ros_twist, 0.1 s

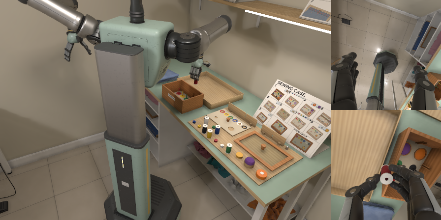R 607 -145 177, -3 0 -100, -98 22 3, 25, tips 0 -21 145, 23 15 146, 0 22 148, -23 15 146. L 198 529 368, 1 -1 -100, 90 -43 1, 126, tips 0 76 145, 23 -74 147, 0 -74 147, -23 -74 147. Base. Camera -882 -533 917, 76 32 -56, 40 -92 2

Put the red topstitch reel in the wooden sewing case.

right_twist: {linear: {x: 0.000, y: 0.000, z: 0.000}, angular: {x: 0.00, y: 0.00, z: 0.00}}
right_gripper: {position: 0.010}
right_thumb: {thumb_x: 0.000, thumb_y: 0.000, thumb_z: 0.000}
right_index: {index_x: 0.000, index_y: 0.000, index_z: 0.000}
right_middle: {middle_x: 0.000, middle_y: 0.000, middle_z: 0.000}
right_ring: {ring_x: 0.000, ring_y: 0.000, ring_z: 0.000}
left_twist: {linear: {x: 0.000, y: 0.000, z: 0.000}, angular: {x: 0.00, y: 0.00, z: 0.00}}
left_gripper: {position: 0.126}
left_thumb: {thumb_x: 0.000, thumb_y: 0.000, thumb_z: 0.000}
left_index: {index_x: 0.000, index_y: 0.000, index_z: 0.000}
left_middle: {middle_x: 0.000, middle_y: 0.000, middle_z: 0.000}
left_ring: {ring_x: 0.000, ring_y: 0.000, ring_z: 0.000}
cmd_vel: {linear: {x: -0.049, y: 0.086}, angular: {z: 0.35}}
